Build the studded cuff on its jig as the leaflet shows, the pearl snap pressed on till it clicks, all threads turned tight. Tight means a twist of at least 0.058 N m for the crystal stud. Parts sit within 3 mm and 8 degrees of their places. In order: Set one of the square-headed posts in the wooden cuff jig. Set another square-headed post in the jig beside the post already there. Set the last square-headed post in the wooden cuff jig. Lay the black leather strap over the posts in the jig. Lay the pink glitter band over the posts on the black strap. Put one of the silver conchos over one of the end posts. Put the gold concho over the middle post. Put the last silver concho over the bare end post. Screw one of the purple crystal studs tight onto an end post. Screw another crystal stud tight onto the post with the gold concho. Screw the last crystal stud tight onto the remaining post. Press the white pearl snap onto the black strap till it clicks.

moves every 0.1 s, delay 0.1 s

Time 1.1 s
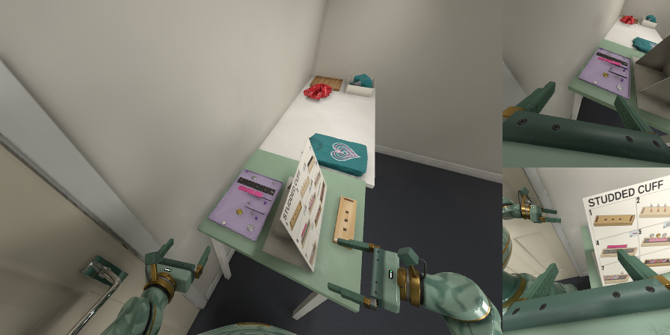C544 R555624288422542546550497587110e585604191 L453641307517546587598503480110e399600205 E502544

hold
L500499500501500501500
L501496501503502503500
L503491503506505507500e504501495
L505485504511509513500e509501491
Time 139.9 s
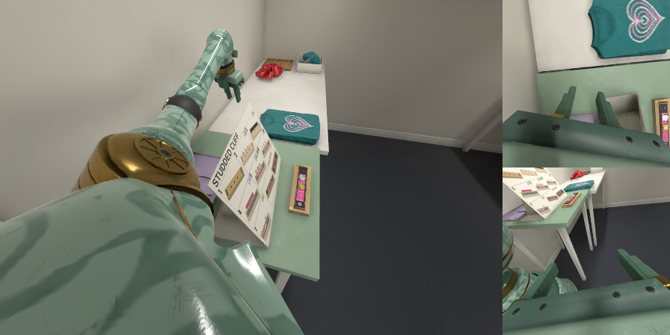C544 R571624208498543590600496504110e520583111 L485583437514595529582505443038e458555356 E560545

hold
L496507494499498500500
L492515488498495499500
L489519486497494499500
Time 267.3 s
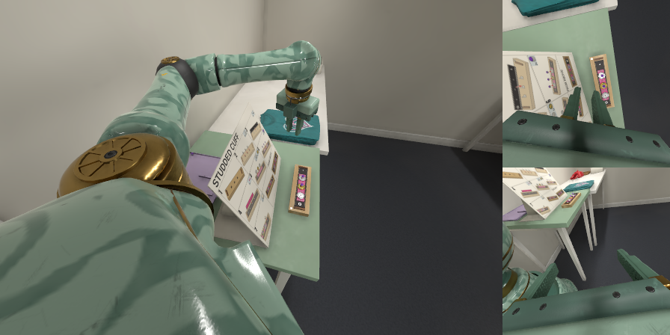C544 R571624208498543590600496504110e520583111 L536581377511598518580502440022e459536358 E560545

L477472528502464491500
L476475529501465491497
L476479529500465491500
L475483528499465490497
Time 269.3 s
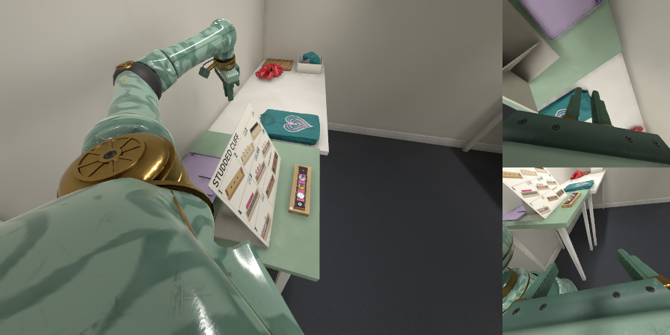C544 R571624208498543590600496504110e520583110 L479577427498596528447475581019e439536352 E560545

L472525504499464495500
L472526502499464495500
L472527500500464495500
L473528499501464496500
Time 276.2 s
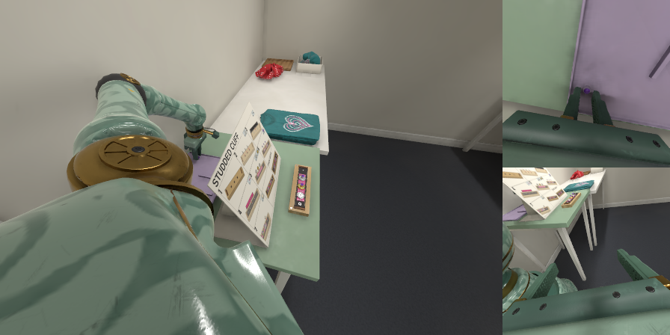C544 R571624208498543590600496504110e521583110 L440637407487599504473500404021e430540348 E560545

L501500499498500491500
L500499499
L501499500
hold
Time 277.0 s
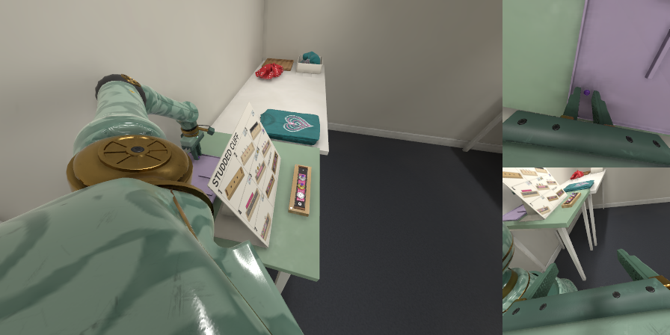C544 R571624208498543590600496504110e521583110 L440637407500600500473500404021e430541348 E560545

L500505499
L500505500
L500504500
L500504500
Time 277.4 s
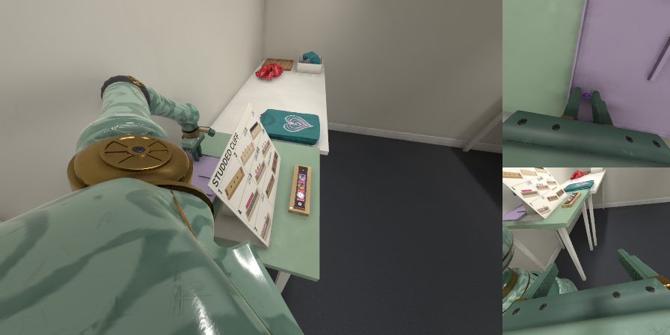C544 R571624208498543590600496504110e521583110 L441639407500600499473499404021e432542349 E560545

L500500500
hold
hold
hold
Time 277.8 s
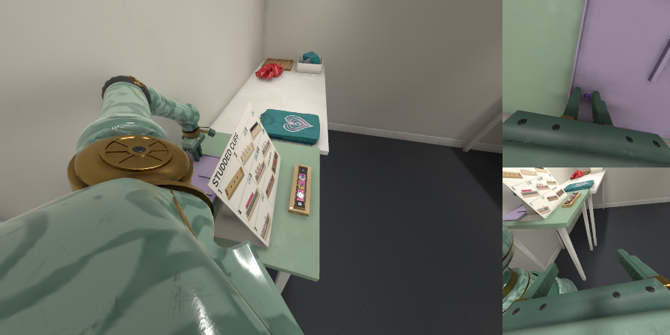C544 R571624208498543590600496504110e521583110 L441639407500600500473500404021e432542349 E560545

hold
hold
L500498500
L500497500
L500497499
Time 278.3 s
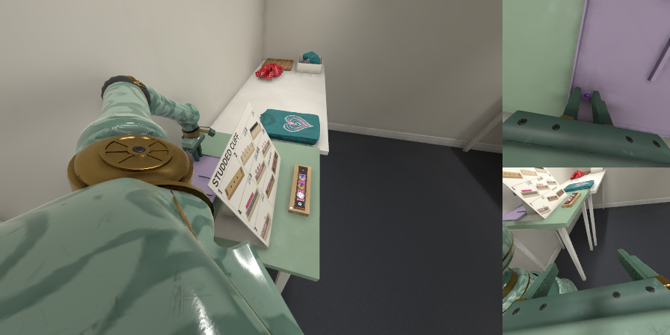C544 R571624208498543590600496504110e521583110 L441639407500600500473500404021e432542349 E560545

hold
hold
L500500500
L500500500500500500478
hold
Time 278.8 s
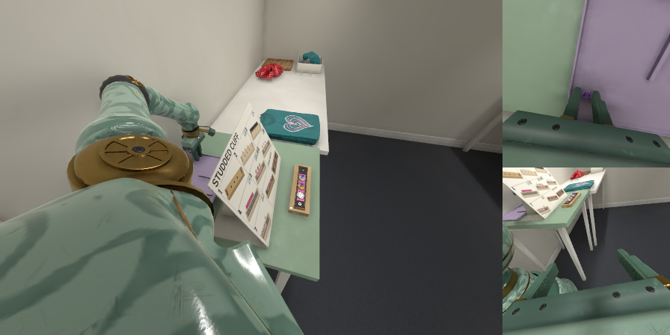C544 R571624208498543590600496504110e521583110 L441638407500600500473500404021e431541349 E560545

hold
hold
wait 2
L500490501
L502480503501500500500
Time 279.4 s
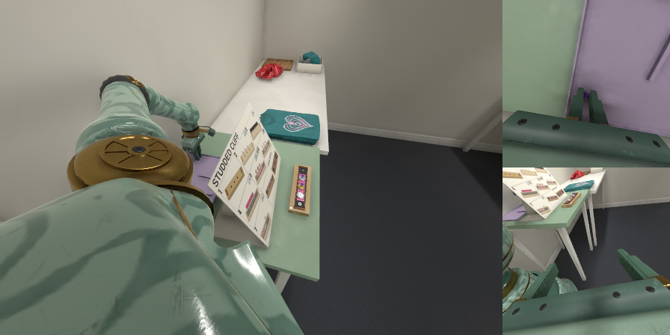C544 R571624208498543590600496504110e521583110 L441638407500600499473499404012e431541349 E560545

L508474509502500500500
L516473518503500499500
L526471528504500499500
L534469535505501499500
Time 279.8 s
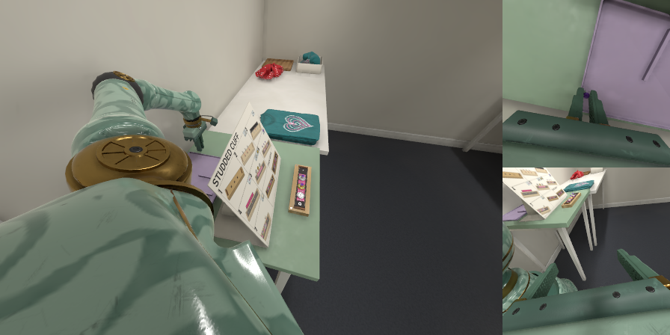C544 R571624208498543590600496504110e521583110 L446627413501600503473503404012e429540348 E560545

L538468537505501499500
L540468536506500499500
L543467534507500498500
L543466530507501498500
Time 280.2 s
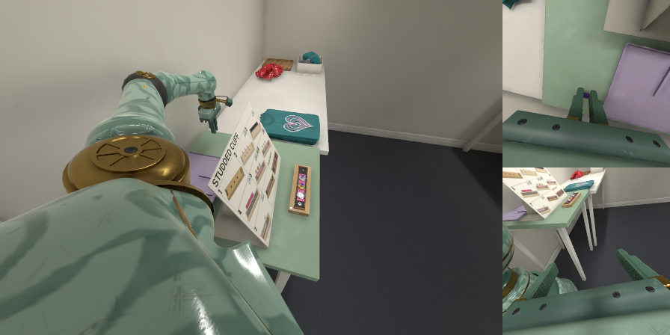C544 R571624208498543590600496504110e521583110 L463613428503599510472511405012e441541353 E560545

L544465526507501499500
L546463522507501499500
L546461516508501498500e525487506
L545460510508501498500
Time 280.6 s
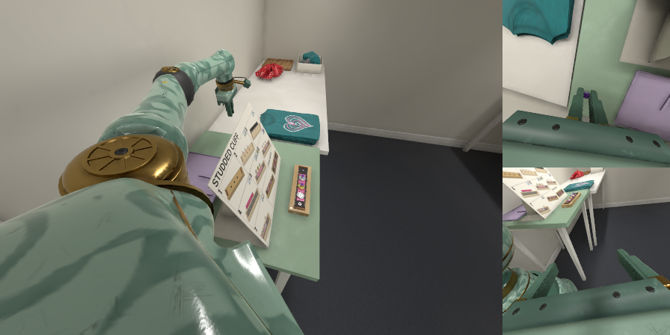C544 R571624208498543590600496504110e520583110 L482597438507598520471521406012e456540357 E560545

L538464504507500499500
L532471499506500499500
L524477495505501498500
L517481492503501499500
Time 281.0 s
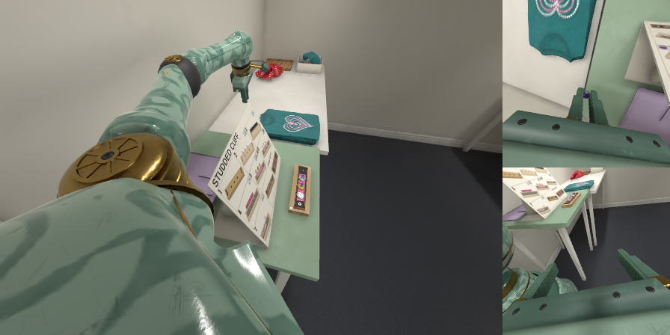C544 R571624208498543590600497504110e520583110 L498583439509595529471531409012e461535358 E560545

L514483491503500499500
L514484491503500499500
L514485491502501499500
L512486492502501499500
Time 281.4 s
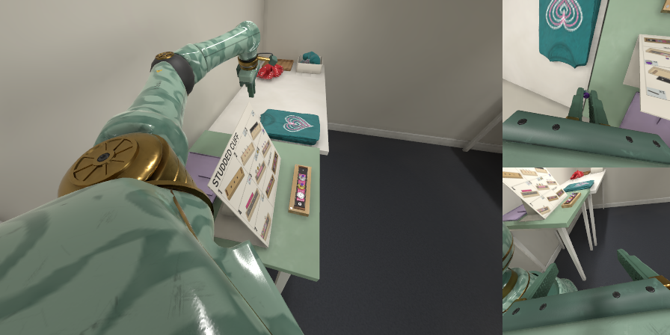C544 R571624208498543590600496504110e521583110 L504576435510594534471535411012e457533357 E560545

L507491495
hold
hold
hold
L504501498
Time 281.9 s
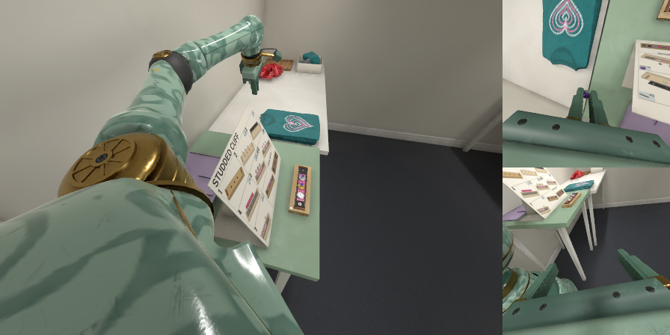C544 R571624208498543590600496504110e521583110 L507573433511593535471537412012e457533357 E560545

L520507491498504501500
L548521476495510502500e524498504
L579541453492518504500e537499503
L598564421490525507500e548505502
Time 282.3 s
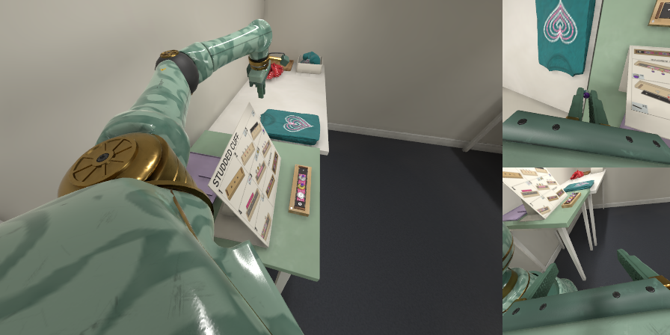C544 R571624208498543590600496504110e521583110 L517577428512594531464533413012e462532358 E560545

L594583392488528509500e553511499
L569588380488526509500e548514496
L537577388490521508500e537515495
L514557410492516506500e526512495
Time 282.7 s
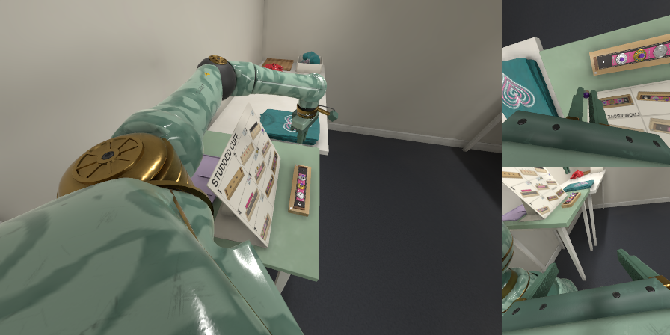C544 R571624208498543590600497504110e520583110 L553610386507599513431514429012e483536357 E560545

L502535441495510504500e516507496
L499517471497504502500e509502497
Le503501499
hold
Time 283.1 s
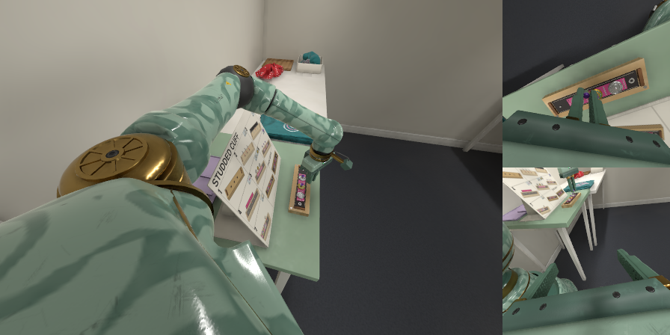C544 R571624208498543590600496504110e520583110 L557627359501600505420504440012e492539355 E560545

hold
L500499498500501500500
L497499490499502500500
L493499482498503501500
